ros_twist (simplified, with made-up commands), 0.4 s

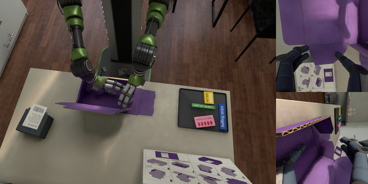R 479 62 60, 13 86 -50, 7 49 87, 92, tips 0 -51 146, 12 58 147, -12 58 147. L 576 118 182, 82 -31 -47, -44 17 -88, 69, tips 0 44 146, 12 -42 147, -12 -42 146. Base. Camera 879 194 1034, -39 -3 -92, -12 99 2

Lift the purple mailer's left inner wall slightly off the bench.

right_twist: {linear: {x: 0.000, y: 0.000, z: 0.000}, angular: {x: 0.00, y: 0.00, z: 0.00}}
right_gripper: {position: 0.105}
right_thumb: {thumb_x: 0.000, thumb_y: -0.014, thumb_z: -0.003}
right_index: {index_x: 0.000, index_y: 0.000, index_z: 0.000}
right_middle: {middle_x: 0.000, middle_y: 0.000, middle_z: 0.000}
left_twist: {linear: {x: 0.065, y: 0.018, z: -0.027}, angular: {x: 0.00, y: 0.00, z: 0.00}}
left_gripper: {position: 0.069}
left_thumb: {thumb_x: 0.000, thumb_y: 0.000, thumb_z: 0.000}
left_index: {index_x: 0.000, index_y: 0.000, index_z: 0.000}
left_middle: {middle_x: 0.000, middle_y: 0.000, middle_z: 0.000}
cmd_vel: {linear: {x: 0.000, y: 0.000}, angular: {z: 0.000}}
